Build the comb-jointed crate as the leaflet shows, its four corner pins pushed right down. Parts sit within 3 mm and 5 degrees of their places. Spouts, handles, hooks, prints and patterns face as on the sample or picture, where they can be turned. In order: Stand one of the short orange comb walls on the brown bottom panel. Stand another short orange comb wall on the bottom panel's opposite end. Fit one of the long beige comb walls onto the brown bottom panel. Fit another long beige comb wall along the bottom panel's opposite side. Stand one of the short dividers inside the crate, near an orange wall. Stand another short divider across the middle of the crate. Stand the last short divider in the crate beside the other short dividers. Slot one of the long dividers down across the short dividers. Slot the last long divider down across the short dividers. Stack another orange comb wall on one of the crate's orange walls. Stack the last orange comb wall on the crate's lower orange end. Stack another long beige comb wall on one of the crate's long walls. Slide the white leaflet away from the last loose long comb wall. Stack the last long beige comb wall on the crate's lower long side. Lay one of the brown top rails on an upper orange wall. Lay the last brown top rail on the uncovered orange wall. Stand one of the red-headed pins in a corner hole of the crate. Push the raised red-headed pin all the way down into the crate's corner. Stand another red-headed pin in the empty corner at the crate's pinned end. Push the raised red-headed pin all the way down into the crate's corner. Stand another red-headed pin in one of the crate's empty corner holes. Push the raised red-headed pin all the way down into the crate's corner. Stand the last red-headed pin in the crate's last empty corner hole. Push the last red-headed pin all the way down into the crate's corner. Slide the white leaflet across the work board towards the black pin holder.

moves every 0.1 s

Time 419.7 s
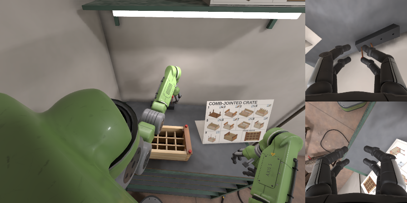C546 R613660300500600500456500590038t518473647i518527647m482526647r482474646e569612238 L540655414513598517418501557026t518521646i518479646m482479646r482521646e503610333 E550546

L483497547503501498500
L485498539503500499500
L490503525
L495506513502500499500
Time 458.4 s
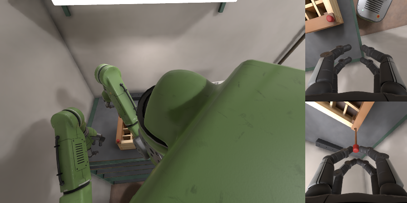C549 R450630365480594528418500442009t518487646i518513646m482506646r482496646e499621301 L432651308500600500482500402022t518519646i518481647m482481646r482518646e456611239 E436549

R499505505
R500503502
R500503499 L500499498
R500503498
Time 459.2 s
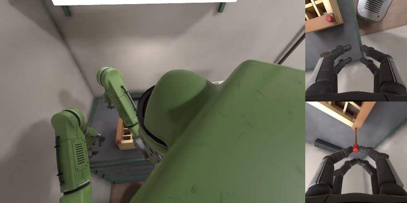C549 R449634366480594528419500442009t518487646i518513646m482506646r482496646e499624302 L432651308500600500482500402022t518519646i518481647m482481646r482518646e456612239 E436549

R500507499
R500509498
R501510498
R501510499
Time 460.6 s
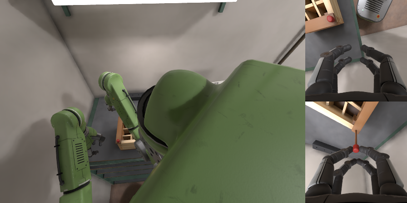C549 R449639366480594528418500442012t518486646i518514646m482507646r482495647e499628301 L432651309500600500482500402022t518519646i518481647m482481646r482518646e456611239 E436549

Rt500498500i500501500m500501500r500498500
Rt500498500i500501500m500502500
Rt500494500i500505500m500507500r500493500
Ri500505500m500510500r500488500
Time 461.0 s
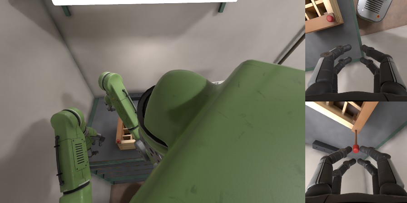C549 R449639366480594528418500442020t518481646i518517646m482512646r482490646e499628301 L432651308500600500482500402022t518519646i518481647m482481646r482518646e456611238 E436549

Rt500497500
Rt500501500i500501500
hold
R501497498i500499500
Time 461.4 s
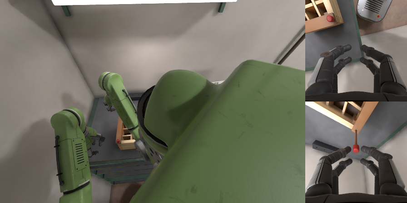C549 R449639366480594528418500442023t518481646i518520647m482519646r482482647e499628301 L432651308500600500482500402022t518519646i518481647m482481646r482518646e456611238 E436549

R501495498
R501492499
R501489499e500489500
R504487501e502487499
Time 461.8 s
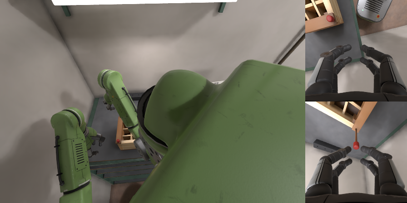C549 R450636366480594528419500442022t518481646i518519646m482519646r482481647e499626301 L432651308500600500482500402022t518519646i518481647m482481646r482518646e456611238 E436549

R508489503e503488500
R509493504e503493500
R509498504e504497500
R506506503e504502498
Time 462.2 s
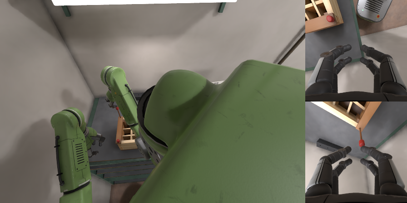C549 R453635369480594528419500442022t518481646i518519646m482519646r482481647e501622301 L432651308500600500482500402022t518519646i518481647m482481646r482518646e456611238 E436549

R502511500e503505495
R501515499
R501520498i500502501
R501521498
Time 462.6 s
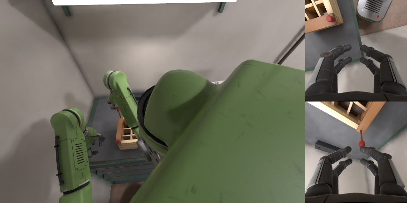C549 R453641369480594528419500442019t518481646i518517645m482519646r482481647e502625300 L432651309500600500482500402022t518519646i518481647m482481646r482518646e456611239 E436549

R500520499i500504502
R500517499
R501514499501500500500
R501508498i500504502
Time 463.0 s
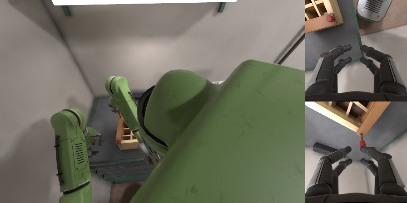C549 R453647369480594528419500442021t518481646i518518646m482519646r482481647e503629298 L432651309500600500482500402022t518519646i518481647m482481646r482518646e456611239 E436549

Ri500504502
hold
hold
R500505499i500503501
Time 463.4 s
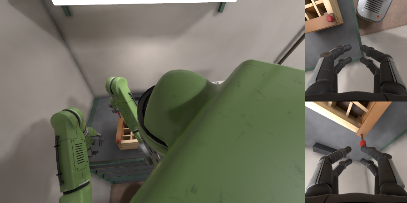C549 R453647369480594529418500442022t518481646i518519647m482519646r482481647e504629298 L432651309500600500482500402022t518519646i518481647m482481646r482518646e456611239 E436549

R500510499
R500515499
R500518498
R500518498
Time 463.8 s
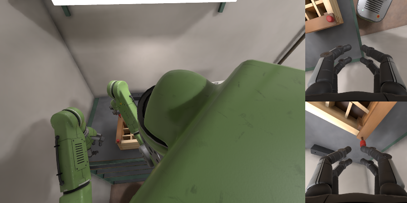C549 R453653369480594529418500442021t518481646i518519647m482519646r482481647e504631297 L432651309500600500482500402022t518519646i518481647m482481646r482518646e456611239 E436549

R500517498
R501514499
R501511499i500504501
R501508498
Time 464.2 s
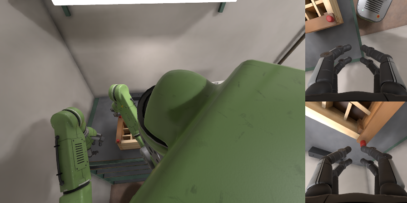C549 R453658369480594529419500442022t518481646i518519647m482519646r482481647e505634295 L432651309500600500482500402022t518519646i518481647m482481646r482518646e456611239 E436549

R500506498
R500505498
hold
hold
hold
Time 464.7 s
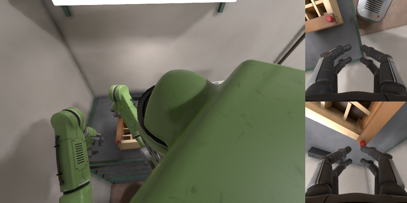C549 R453658369480594529418500442022t518481646i518519646m482519646r482481647e506634295 L432651309500600500482500402022t518519646i518481647m482481646r482518646e456611239 E436549

R501497499i500504502
R503491499500501499500
R509486500502506499500
R515485500504511498500i500498499
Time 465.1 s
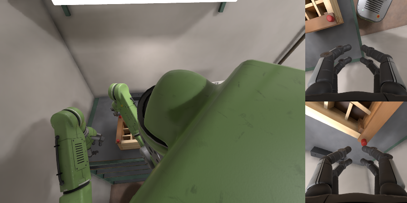C549 R455655369482594530417501445025t518481646i518522648m482519646r482481647e506633295 L432651308500600500482500402022t518519646i518481647m482481646r482518646e456611238 E436549

R521490501504515497500i500497499
R524496502505518497500
R526500503505519496500
R525500504504519496500
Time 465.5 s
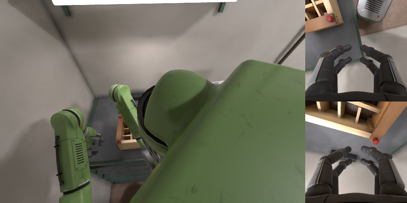C549 R465653371494592539406508467022t518481646i518520647m482519646r482481647e507633292 L432651308500600500482500402022t518519646i518481647m482481646r482518646e456611239 E436549

R525500504504519496500
R525500504504519495500
R525499503504518495500
R525499503503518495500
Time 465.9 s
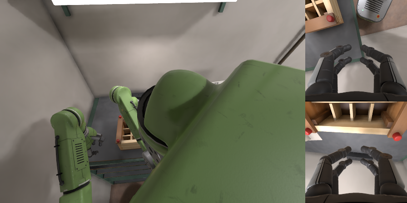C549 R476653373511590543401515494022t518481646i518520647m482519646r482481647e508634291 L432651308500600500482500402022t518519646i518481647m482481646r482518646e456611238 E436549

R526500504503519494500
R526500504502519494500
R525500504502519494500
R525499504502519494500
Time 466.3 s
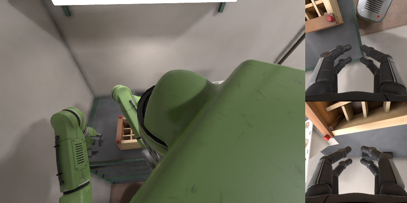C549 R487654375530587540405523522022t518481646i518520647m482519646r482481647e507633293 L432651308500600500482500402022t518519646i518481647m482481646r482518646e456611239 E436549

R525499504501519494500
R525500504501519494500
R525500504501519494500
R525499504500518494500
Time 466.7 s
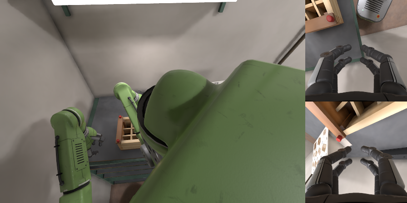C549 R498654377547583530417530548022t518481646i518520647m482519646r482481647e506630297 L432651308500600500482500402022t518519646i518481647m482481646r482518646e456611238 E436549

R526499504500518494500
R526499505500519494500
R526500505499519494500
R525500505498519495500e497481519
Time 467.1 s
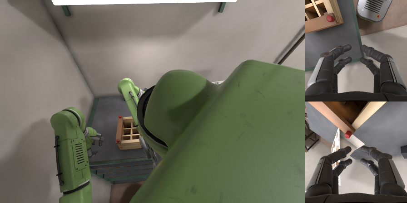C549 R508654379559579517434536566022t518481646i518520647m482519646r482481647e504627304 L432651308500600500482500402022t518519646i518481647m482481646r482518646e456611238 E436549

R526500505498518495500e499477519
R526499504498518495500e499477521
R526499504498518495500e500477524
R526499504498518495500e500477526
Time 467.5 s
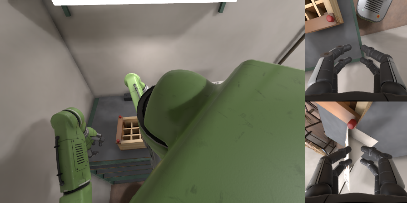C549 R519654381567574497457543579022t518481646i518520647m482519646r482481647e504617312 L432651308500600500482500402022t518519646i518481647m482481646r482518646e456612238 E436549

R524500504497517495500e501478527
R522501503497515496500e502481525
R519502501498510498500e504487517
R517504498499506499500e505494508
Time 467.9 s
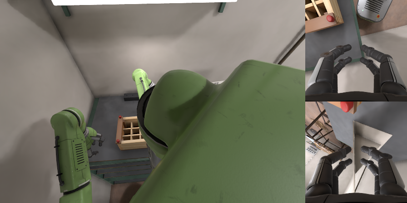C549 R530655382568569476481549585022t518481646i518520647m482519646r482481647e505609322 L432651308500600500482500402022t518519646i518481647m482481646r482518646e456612238 E436549

R519508493e507501499
R522511491e508507493
R520511491
R515508494
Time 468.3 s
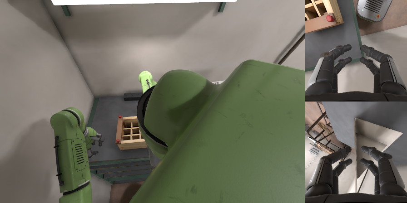C549 R538658380568569474483549585022t518481646i518520647m482519646r482481647e508610320 L432651308500600500482500402022t518519646i518481647m482481646r482518646e456611238 E436549

R508504496500500500500
hold
hold
hold
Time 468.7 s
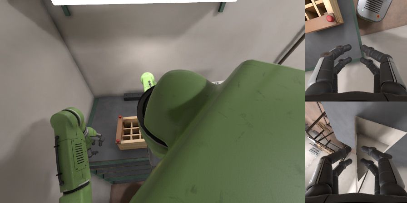C549 R540660380568569474483549585022t518481646i518520647m482519646r482481647e509612319 L432651308500600500482500402022t518519646i518481647m482481646r482518646e455611238 E436549

hold
hold
R501501498
hold
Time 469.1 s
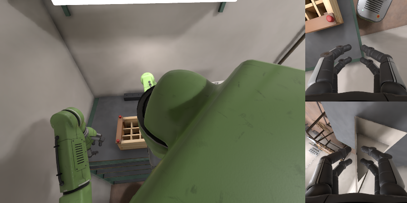C549 R540660379568569474483549585022t518481646i518520647m482519646r482481647e509612319 L432651308500600500482500402022t518519646i518481647m482481646r482518646e456611238 E436549

hold
hold
hold
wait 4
R504505497 L501501499
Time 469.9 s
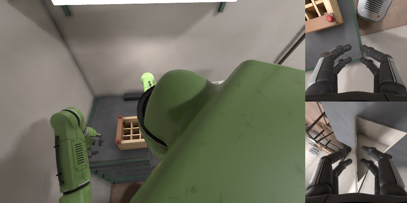C549 R540660379568569474483549585022t518481646i518520647m482519646r482481647e509612319 L432651308500600500482500402022t518519646i518481647m482481646r482518646e456611238 E436549

R508509495
R511511494
R512510493
R511509494
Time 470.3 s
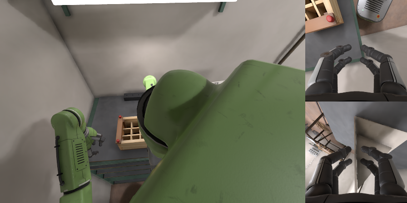C549 R544665378568569474483549585022t518481646i518520647m482519646r482481647e510616317 L432651308500600500482500402022t518519646i518481647m482481646r482518646e456612238 E436549

R510508494
R506505496
hold
R500499499501500500500
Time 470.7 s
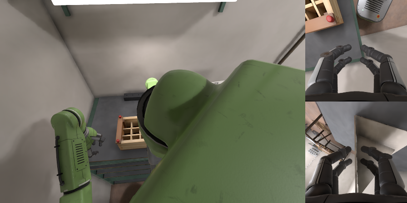C549 R546667376568569474483549585022t518481646i518520647m482519646r482481647e511618316 L432651308500600500482500402022t518519646i518481647m482481646r482518646e456612238 E436549

hold
hold
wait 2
R501498499
R501497499
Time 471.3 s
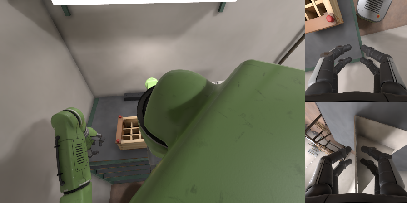C549 R546667377568569475483549586022t518481646i518520647m482519646r482481647e511618316 L432651308500600500482500402022t518519646i518481647m482481646r482518646e456612238 E436549

hold
hold
hold
R500498499t500504500i500495500m500495500r500505500 L500498498
hold
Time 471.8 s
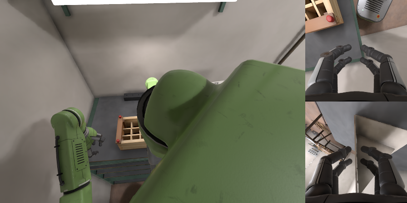C549 R546667377568569474483549586020t518482646i518519647m482518646r482482647e511617316 L432651308500600500482500402022t518519646i518481647m482481646r482518646e456611238 E436549

Rt500504500i500495500m500495500r500505500
Rt500504500i500495500m500495500r500505500
R501499498t500504500i500495500m500495500r500505500
Rt500504501i500495500m500495500r500505500
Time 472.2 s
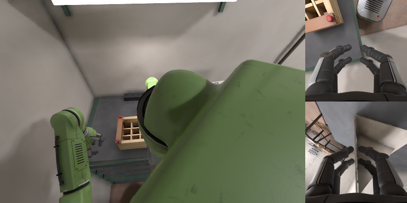C549 R546666377568569474483549586008t518488646i518512647m482512647r482488647e511617316 L432651308500600500482500402022t518519646i518481647m482481646r482518646e456611238 E436549

Rt500504501i500494500m500495500r500505500
Rt500505500i500494500m500495500r500505500
Rt500506500i500495500m500495500r500502500
Rt500507496i500491495m500490495r500510495
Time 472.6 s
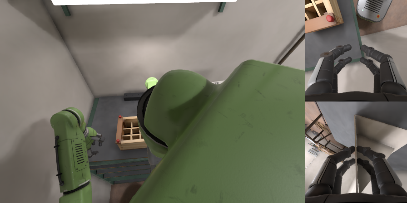C549 R546666377568569475483549586000t518492648i518508648m482508648r482492648e511617316 L432651308500600500482500402022t518519646i518481647m482481646r482518646e456611238 E436549

Rt500513493i500481489m500481489r500520489
Rt500518489i500475484m500474484r500526484
Rt500517490m500475485r500525485
Rt500516491i500476486m500476486r500524486
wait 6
R500500499
hold
hold
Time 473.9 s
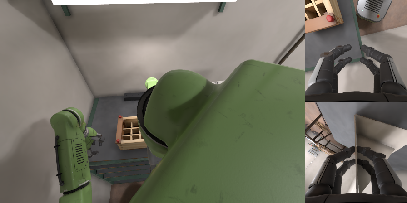C549 R546667377568569475483549586000t518493646i518506646m482507646r482494646e511617316 L432651308500600500482500402022t518519646i518481647m482481646r482518646e456611238 E436549

hold
R498501502 L501500498
R495501506
R492501509
R491501511 L500500500
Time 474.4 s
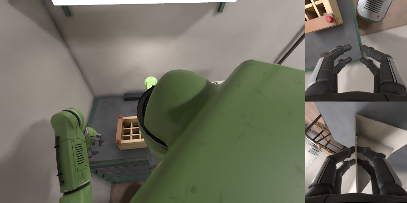C549 R545667379568569474483548586000t518493646i518506646m482506646r482493646e510617319 L432651308500600500482500402022t518519646i518481647m482481646r482518646e455612239 E436549

R490501512
R490501512
R489501511500500500500
R489501510
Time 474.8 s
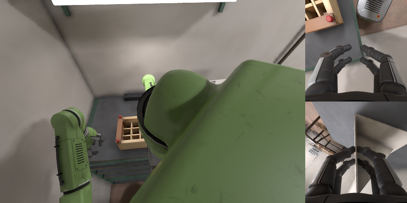C549 R541667385568569474484549586000t518493646i518506646m482505646r482492646e508615325 L432651309500600500482500402022t518519646i518481647m482481646r482518646e455612239 E436549

R488501509
R487501508
R486501507
R486501506500500500500
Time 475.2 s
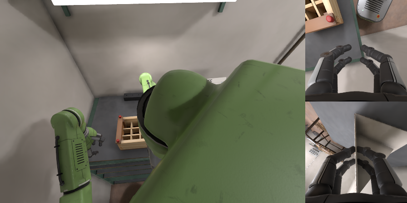C549 R536667389568569474484549586000t518493646i518506646m482506646r482492646e506614330 L432651308500600500482500402022t518519646i518481647m482481646r482518646e455612239 E436549

R485501506
R485501506500500501500
R486501505
R485501505500500500500
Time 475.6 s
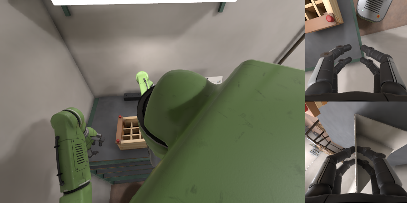C549 R530667392568569473485549586000t518493646i518506646m482505646r482492646e503612334 L432651308500600500482500402022t518519646i518481647m482481646r482518646e455612238 E436549

R485501505
R485501504
R484501504500500501500
R484501503
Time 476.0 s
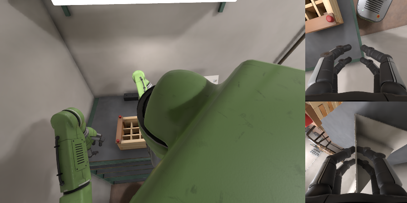C549 R525667394568568473485549586000t518493646i518506646m482506646r482492646e500610337 L432651308500600500482500402022t518519646i518481647m482481646r482518646e455612238 E436549

R484501502500501500500
R484501502
R484501502i500477487r500526485
R485501502
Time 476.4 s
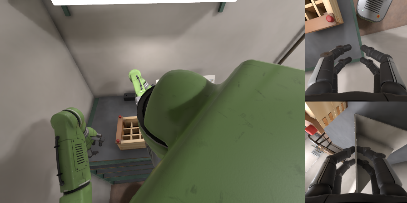C549 R518667396567568472486549586000t518493646i518506646m482506646r482493646e497608341 L432651308500600500482500402022t518519646i518481647m482481646r482518646e455612238 E436549

R486501501
R488501501
R493501499
hold
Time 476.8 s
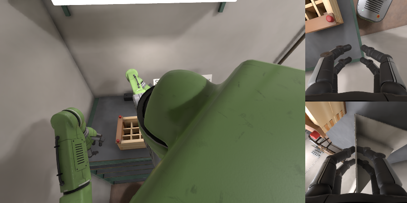C549 R513667397567568472486549586000t518493646i518506646m482506646r482493646e494607343 L432651308500600500482500402022t518519646i518481647m482481646r482518646e456612238 E436549

R499501498
hold
hold
R499499498 L500498499
hold
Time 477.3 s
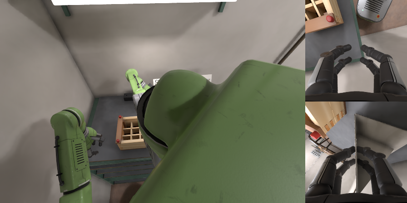C549 R513667397567569472486549586000t518493646i518506646m482506646r482493646e494607343 L432651308500600500482500402022t518519646i518481647m482481646r482518646e455611238 E436549

R499500498500500500500
hold
hold
R500501498
R500502498
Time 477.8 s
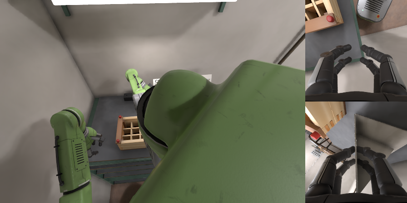C549 R513667397567569472486549586000t518493646i518506646m482506646r482493646e494607343 L432651308500600500482500402022t518519646i518481647m482481646r482518646e456611238 E436549

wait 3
Rt500508496i500488494m500488494r500514493
Rt500501500i500499500m500499500r500501500
Rt500499500i500501500m500501500r500499500
Rt500499500i500502500m500502500r500499500
